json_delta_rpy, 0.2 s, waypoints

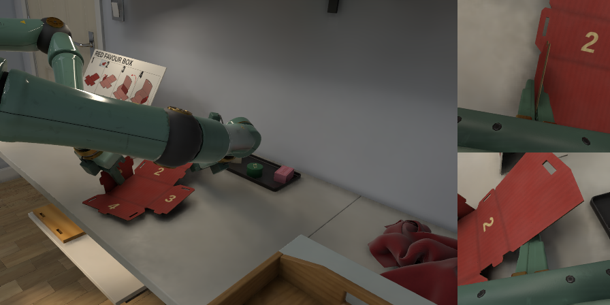R 615 -58 47, -3 76 -65, 100 4 0, 0. L 438 36 24, 50 12 -86, 27 -96 2, 1. Base. Camera 63 -763 478, 63 66 -39, 74 -67 6

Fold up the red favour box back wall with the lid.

{"right": {"position": {"x": -42.3, "y": -14.2, "z": 9.6}, "rotation": {"roll": 0.1, "pitch": 0.3, "yaw": 6.8}}, "left": {"position": {"x": 3.9, "y": 1.1, "z": -8.0}, "rotation": {"roll": -2.3, "pitch": 7.8, "yaw": -0.3}, "grip": 0.00}, "base": {"forward": 0.0, "left": 0.2, "turn_left": 0.0}}
